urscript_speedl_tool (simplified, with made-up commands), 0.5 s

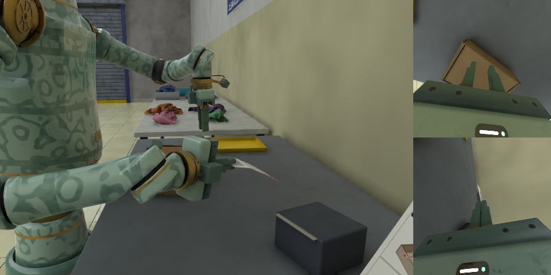R 45 198 611, 66 16 73, 16 -99 7, 0. L -10 191 971, 3 100 0, 28 -1 -96, 28. Base. Camera 353, 0 23 97, 100 0 0

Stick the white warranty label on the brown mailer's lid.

right: speedl(in_tool([0.233, -0.005, 0.076, -0.12, -0.19, -0.03]), a=5)
right: rq_move(254)
left: speedl(in_tool([0.000, 0.000, 0.000, 0.00, 0.00, 0.00]), a=5)
left: rq_move(191)
set_base([0.000, 0.000, 0.000])
